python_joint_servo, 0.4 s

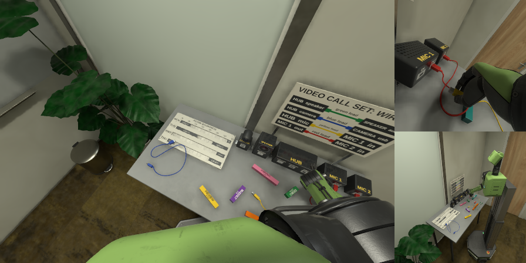R joints -16 39 67 -78 129, 174 -600 42, -6 -18 -98, -58 -79 18, 12, tips 15 33 124, 23 60 125, 7 60 125, -10 43 56. Torso joints 932. Base. Head -9 57. Camera 119 -11 845, 53 -8 -84, -15 -99 0
arm.servo_j([-0.286, 0.688, 1.171, -1.360, 2.253])
arm.gripper.move(0.012)
arm.move_thumb(0.015, 0.033, 0.124)
arm.move_index(0.023, 0.060, 0.125)
arm.move_middle(0.007, 0.060, 0.125)
arm.move_ring(-0.010, 0.043, 0.056)
torso.move(0.932)
base.move(0.000, 0.000, 0.000)
head.move(-0.150, 1.000)

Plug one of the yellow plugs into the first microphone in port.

arm.servo_j([-0.199, 0.684, 1.069, -1.328, 2.213])
arm.gripper.move(0.000)
arm.move_thumb(0.018, 0.055, 0.116)
arm.move_index(0.022, 0.051, 0.122)
arm.move_middle(0.005, 0.051, 0.121)
head.move(-0.148, 1.000)
